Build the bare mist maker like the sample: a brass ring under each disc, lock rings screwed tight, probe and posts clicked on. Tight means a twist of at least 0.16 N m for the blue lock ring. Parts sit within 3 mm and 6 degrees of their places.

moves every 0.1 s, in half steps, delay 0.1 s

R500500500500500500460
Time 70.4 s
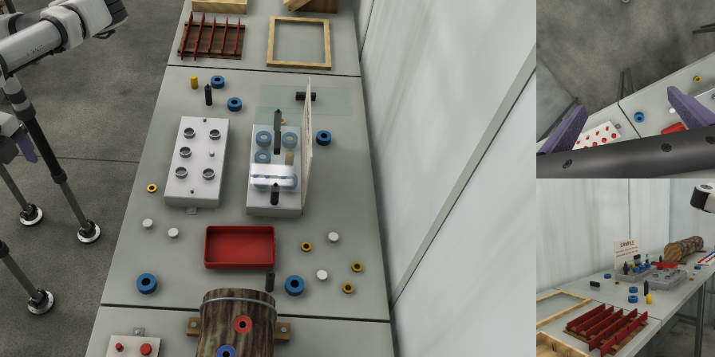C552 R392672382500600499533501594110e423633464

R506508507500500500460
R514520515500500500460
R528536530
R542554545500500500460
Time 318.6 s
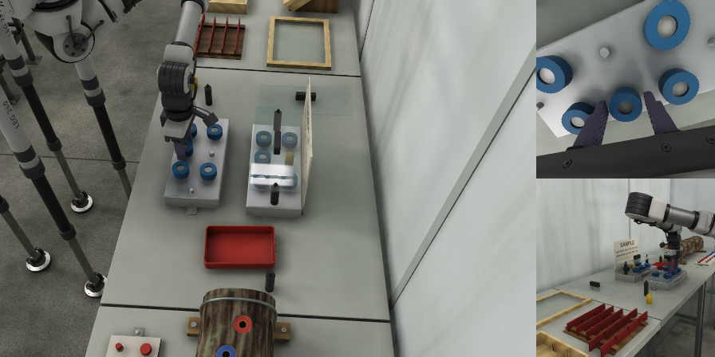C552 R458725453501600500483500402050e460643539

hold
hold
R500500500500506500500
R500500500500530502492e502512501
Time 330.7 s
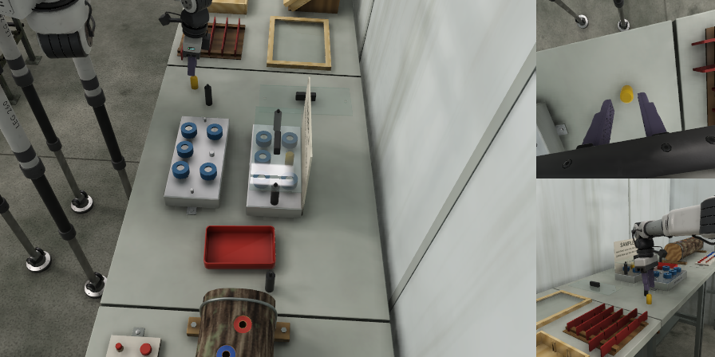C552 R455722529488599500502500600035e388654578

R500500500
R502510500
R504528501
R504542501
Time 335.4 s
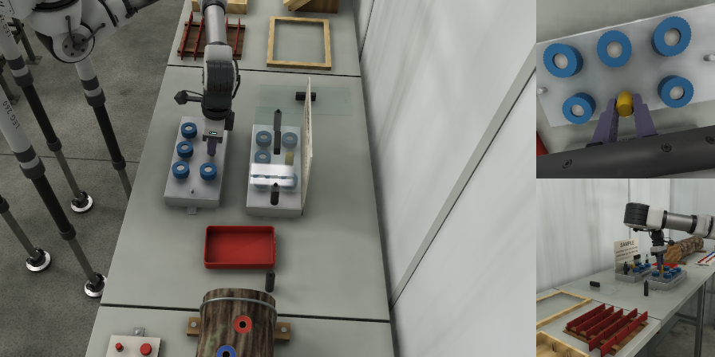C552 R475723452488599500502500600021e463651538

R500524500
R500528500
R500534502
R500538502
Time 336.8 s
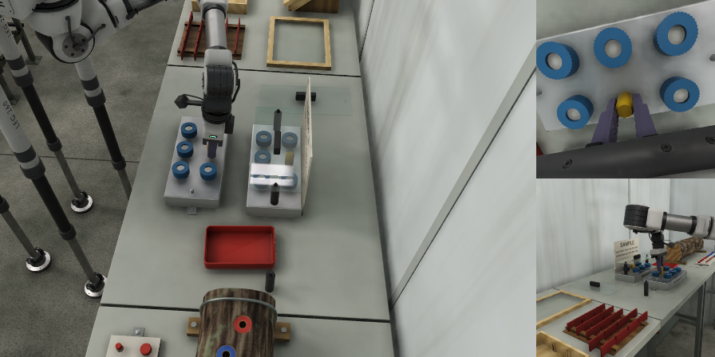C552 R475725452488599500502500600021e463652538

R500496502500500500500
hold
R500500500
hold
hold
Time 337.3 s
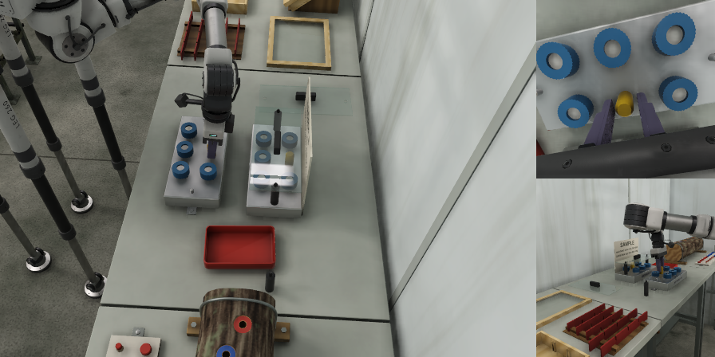C552 R475725452488599500502501600032e463652539

hold
R500484500
R500468500
R490458501
R478460502500498498500
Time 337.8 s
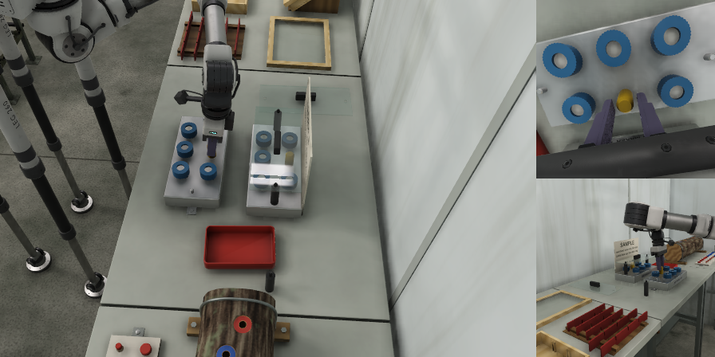C552 R475721452489599500502500600032e463650539

R461472508
R450488521501496498500
R459498552501494498500
R477500580499492496500
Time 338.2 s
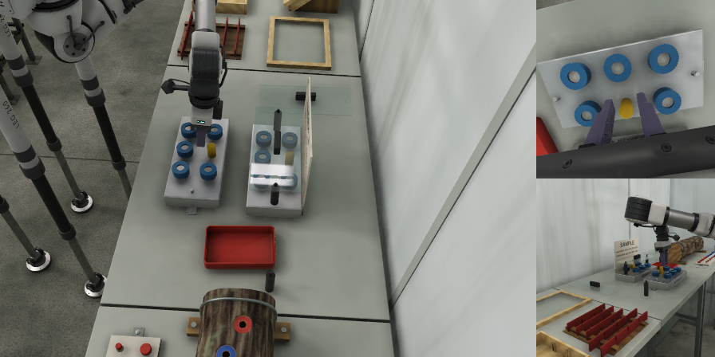C552 R467715454490600500500500600032e459646542

R492500597499492496500
R501502601501492496500
R507502599501492496500
R509500601501492496500
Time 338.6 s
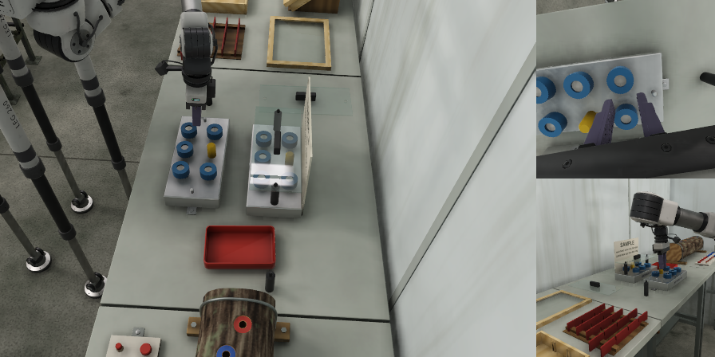C552 R464715473494600499494501600032e442646559

R511500602502492493500
R509502601503492495500
R508502595501492496500
R508502587501494496500
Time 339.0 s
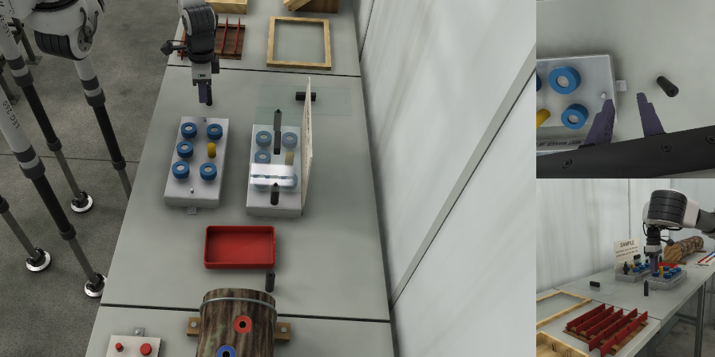C552 R467716495498600500488500599032e421647571

R507500568501496498500
R505500546
R502500522
R500500508
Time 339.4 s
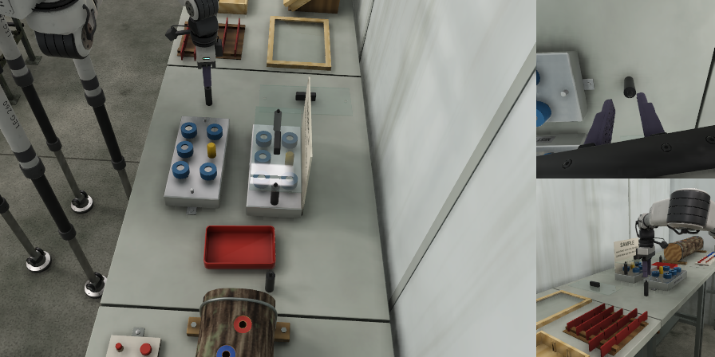C552 R468716510500600500485500599032e407649576

hold
hold
hold
hold
R500512498
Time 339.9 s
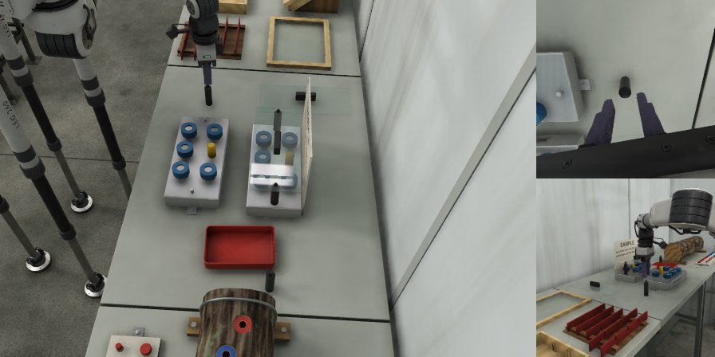C552 R468716511500600500485500599032e406649576

R499528496500498498500
R500546498
R500556500
R500552500
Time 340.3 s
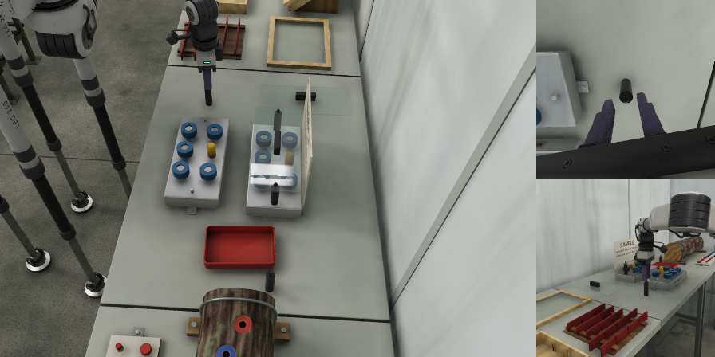C552 R468721511501600500484500599032e407652576

R500540500
R498522500
R500510500
hold
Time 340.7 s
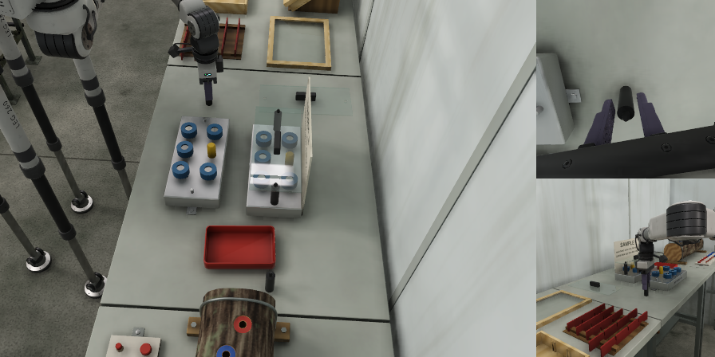C552 R468730511501600500484500599032e408656577

R500500500
R500498500500500500469
hold
R500500500
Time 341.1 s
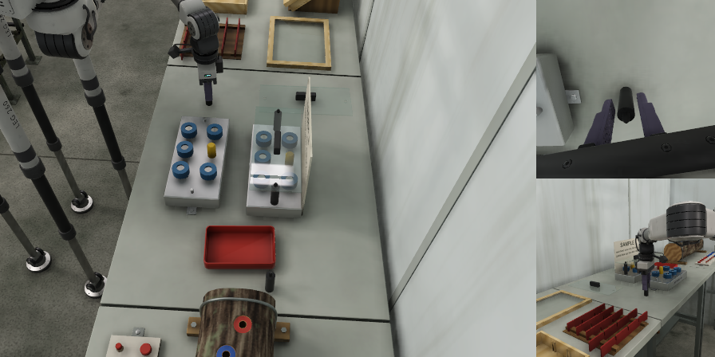C552 R468730511501600500484500599032e408656577

hold
hold
hold
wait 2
R500486498
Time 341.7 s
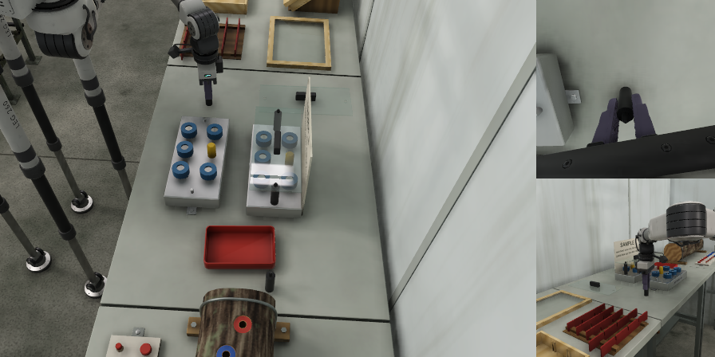C552 R468730511501600500484500599019e408656577

R500472492
R500460469
R501456446
R500454428
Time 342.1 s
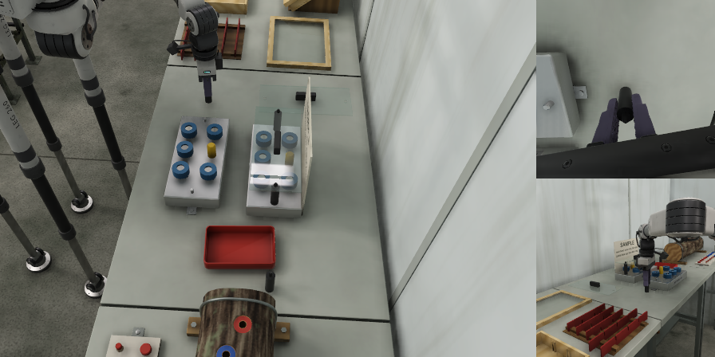C552 R468725508501600500484500599019e410653576

R500454418
R498458418
R498462426
R500472442500500500500
